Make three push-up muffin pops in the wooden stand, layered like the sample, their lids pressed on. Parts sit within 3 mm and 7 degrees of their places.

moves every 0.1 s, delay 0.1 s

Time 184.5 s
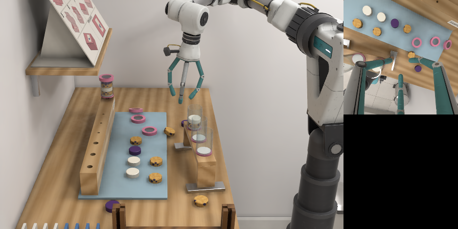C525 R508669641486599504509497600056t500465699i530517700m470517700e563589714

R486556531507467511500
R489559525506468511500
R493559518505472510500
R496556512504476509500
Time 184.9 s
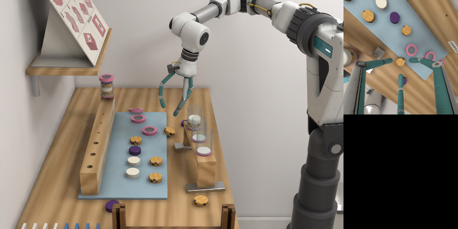C525 R502687653473596502472490595056t500465699i530517700m470517700e573598720

R499544506503483507500
R501530502502489504500
R501516500
hold
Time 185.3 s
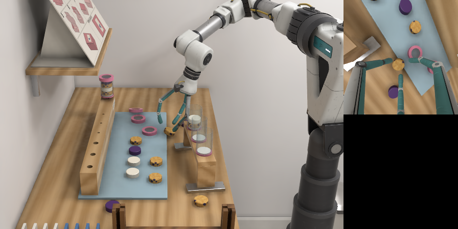C525 R500703656465594499452483586056t500465699i530517700m470517700e576602721

R501501498500499501500
hold
hold
hold
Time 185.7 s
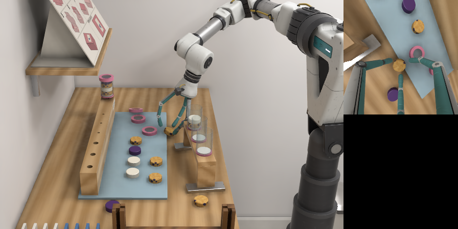C525 R500705656464593498450482585056t500465699i530517700m470517700e576602721

R502502500t500501500i497499500m502499500
R502506501t500502500i496498499m503498499
R502510501t500501500i498499500m502499500
R502511500t500503499i497498499m503498499
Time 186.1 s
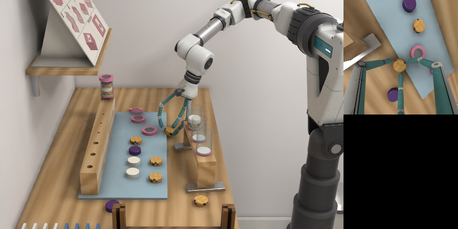C525 R500707657464593499450482585051t500467699i527516699m472516699e576602721

R501507499t500501500i501501500m500500501
R501503499m499500500
hold
Rt500502500i498499500m503499500
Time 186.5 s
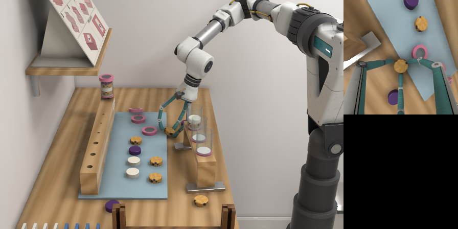C525 R500709657464593498450482585051t500468699i527516699m472516699e575603721

Rt500505500i496497500m504498500
Rm504498500
Rt500504500i496498500m504497500
Rt500504500i496498500m504498500
Rt500501500i499500500m501500500
